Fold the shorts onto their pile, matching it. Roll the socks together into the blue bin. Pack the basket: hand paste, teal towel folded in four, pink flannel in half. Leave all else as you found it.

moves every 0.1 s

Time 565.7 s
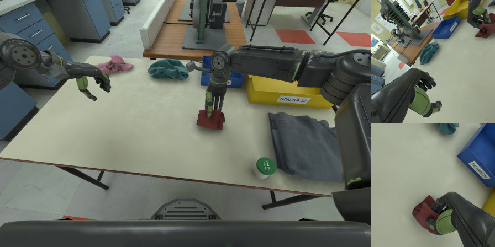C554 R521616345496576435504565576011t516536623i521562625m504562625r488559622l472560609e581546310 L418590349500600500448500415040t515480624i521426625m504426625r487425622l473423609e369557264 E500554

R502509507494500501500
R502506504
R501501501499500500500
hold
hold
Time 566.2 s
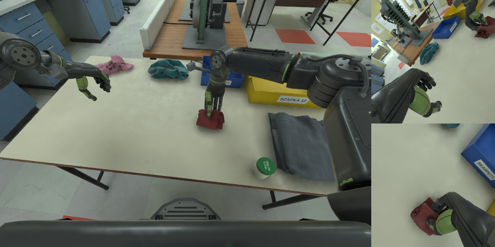C554 R521619347495572431504569572011t516536623i521562625m504562625r488559622l472560609e578549312 L418590349500600500448500415040t515480624i521426625m504426625r487425622l473423609e369557264 E500554

hold
R501500500508500499500e505492498
R501501500515500498500t500506498i500496499m500499500r500501500l500502500
R501500500516500498500t499498500i500501500m500502500r500505500l500506500
R502500500514500499500t499490501i500505500m500506500r500509499l500509500
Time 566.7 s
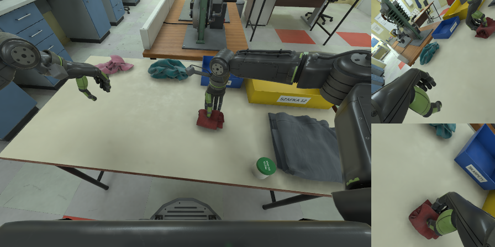C554 R521620349497584446505554584014t516534623i521564625m504564625r488562622l472563609e581545310 L418590349500600500448500415040t515480624i521426625m504426625r487425622l473423609e369557264 E500554

R501500500513500500500t499489501i500506500m500507500r500510499l500509500
R501502500513500499500t499489501i500506500l501507500
R500501501512500499500t499490500i500505500m500504500r500505500l500506500
R501500501511500499500t499490500i500505500m500504500r500505500l500506500
R502501500511500499500m500504500
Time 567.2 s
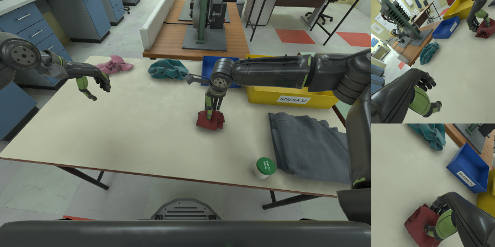C554 R521621350499594466506534594039t515518624i521572625m504572625r488572621l472575609e586543308 L418590349500600500448500415040t515480624i521426625m504426625r487425622l473423609e369557264 E500554

R501501500511500500500t500492499i500504500m500505500r500505500l500505500e503496498
R501499500511500500500
R501498500511500499500t500494499i500505500m500505500r500505500l500505500
R501497501510501499500t500496500r500503500
R501497501510501499500t500496500i500505500m500505500r500505500l500504500
